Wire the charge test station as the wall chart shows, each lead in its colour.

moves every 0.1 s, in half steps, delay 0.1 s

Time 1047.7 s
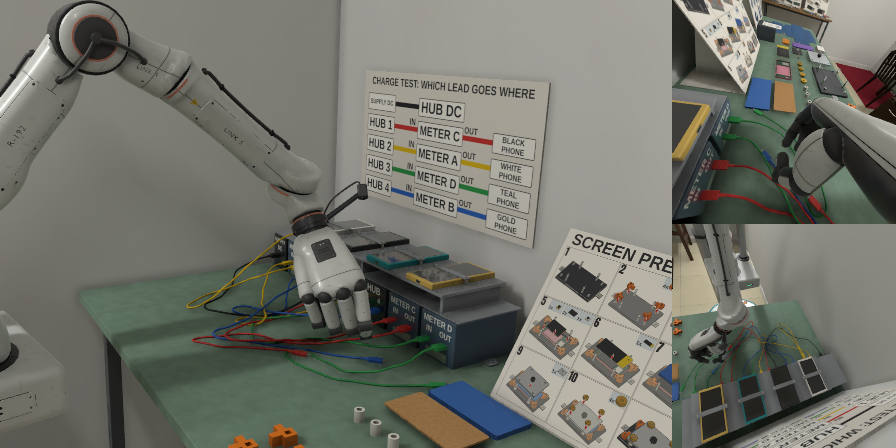C514 R513621531530594515520509402001t525550655i525584657m509561605r486557594l470556584e410500508

R405500523499524502500
R406500522499526504500
R405500525501526504500
R412508520501522504500
R420518518501520502500
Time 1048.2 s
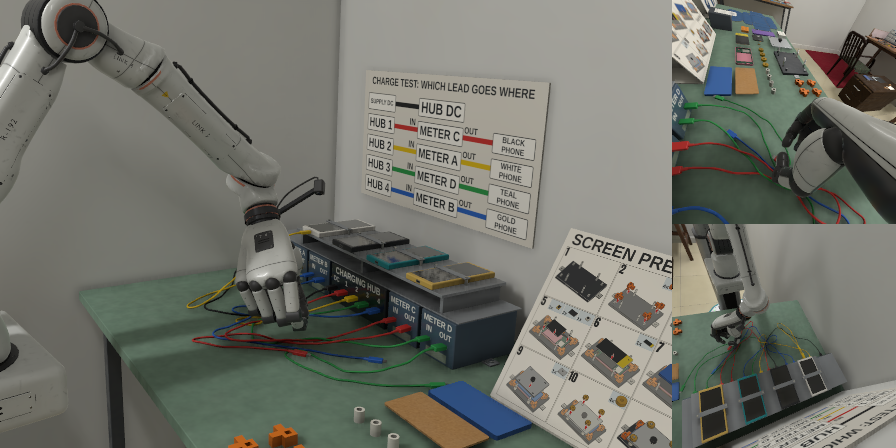C514 R487621537532594507496509400001t525550655i525584657m509561605r486557594l469555584e401496512

R435528514501516502500
R451532512501510502500
R469528507501506504500
R486514502
R496502499
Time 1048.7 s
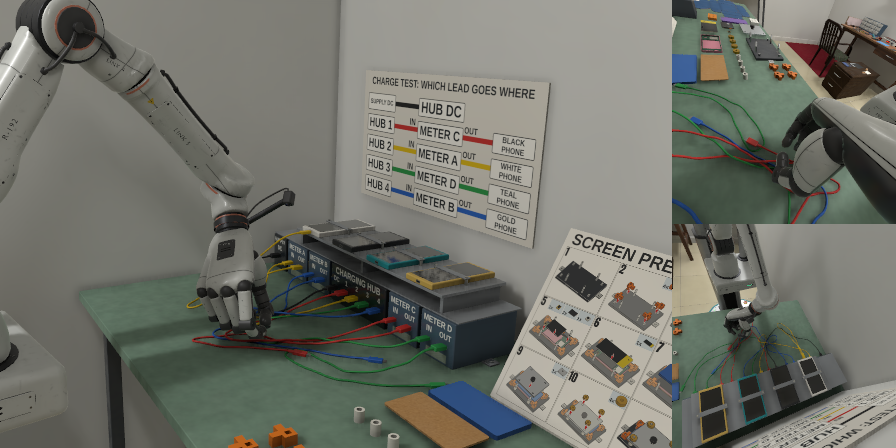C514 R472628541533594503483509402001t525550655i525584657m509561605r486557594l469555584e399497516

hold
hold
R517510493498500501500
R530520488
R528526488498500501500
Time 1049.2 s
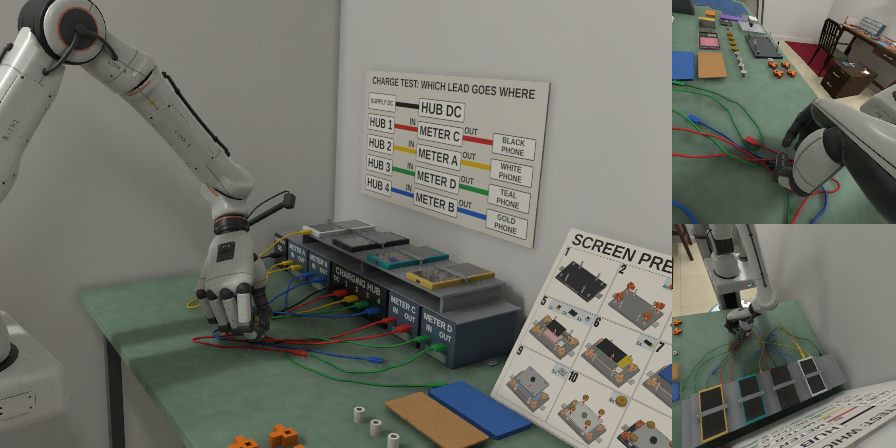C514 R473629541532595502483508402001t525550655i525584657m509561605r486557594l469555584e400498517

R521522492498500501500
R509518495
R501514498
R498508499
hold
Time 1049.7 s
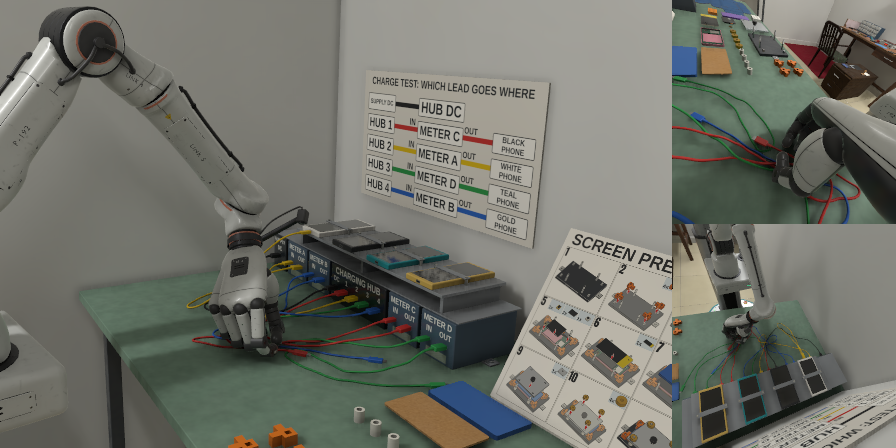C514 R477635539531595501482507402001t525550654i525584657m509561605r486557594l469555584e405502519

hold
R499504498t499501501i500497500
Rt499504501i500495500
hold
Rt499503501i500495500
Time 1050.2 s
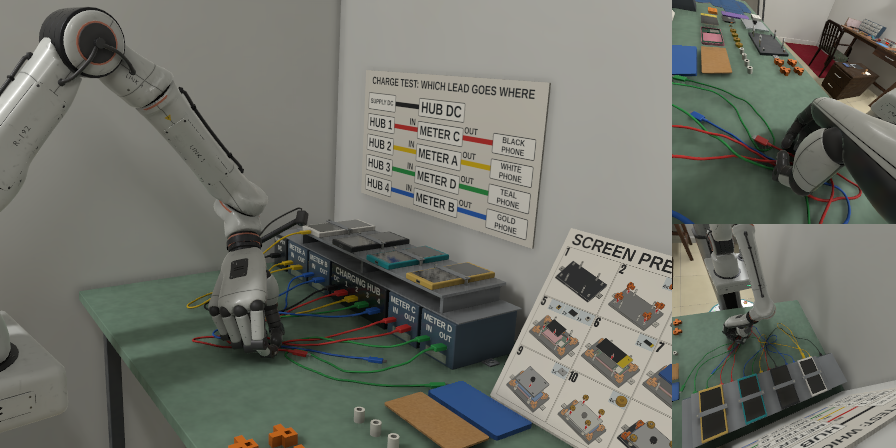C514 R477636539531595501483507402000t525553654i526581657m509561605r486557594l469555584e405502520

R496490495t500503500i501495500
R493478491498500501500i501494500
R487472483492500502500t500504500i501494499
R478476473488498501500t500504500i501495499
R469486463490496501500t500504500i501495499
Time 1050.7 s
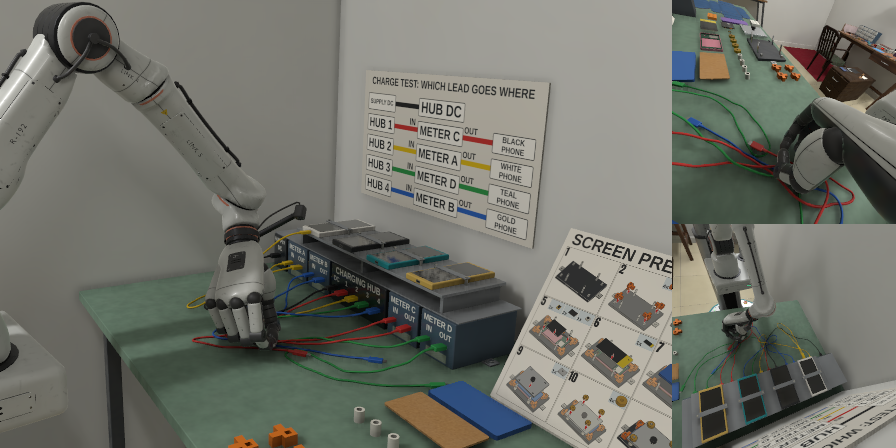C514 R475631537530595498483503402000t525557655i527575658m509561605r486557594l469555584e403500518

R465498456496496501500t500505499
R467510455500496500500t500502499i500499499
R469518457500494500500i500499498
R476520465498494501500t500502498i500499498r500500499
R482518474t500503498i500498498m500500498r500500498l501500499
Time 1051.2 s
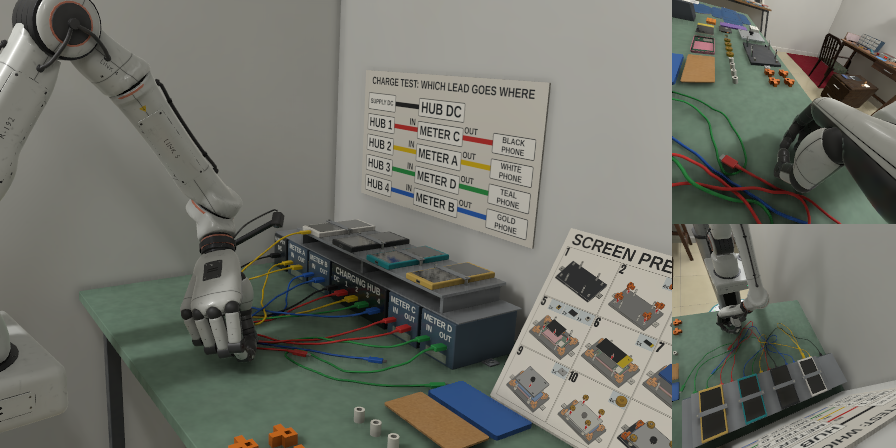C514 R467633525530595497488501401000t524558656i527575658m509562605r486557594l469555584e398496513

R490510486i500497498m500500496r500501496l501501497
R496502495500500500500m500500495r500500496l501501496
Rm500500495r500500496
Rm500500496r500501497l500501497
Ri501498498r500501497
